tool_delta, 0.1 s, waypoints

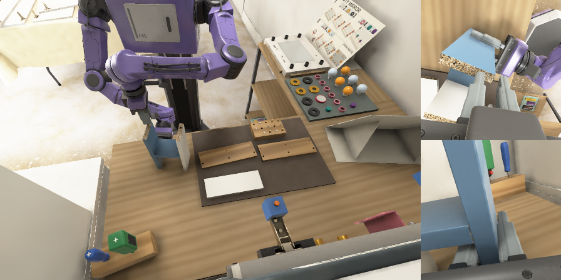R -236 714 416, -7 1 -100, -100 0 7, 20. L -235 542 463, 0 100 -1, -17 1 99, 18. Base. Camera 799, -1 83 56, 100 2 0

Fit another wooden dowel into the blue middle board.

R500500499500501499480 L492501474499500500500 B500500500
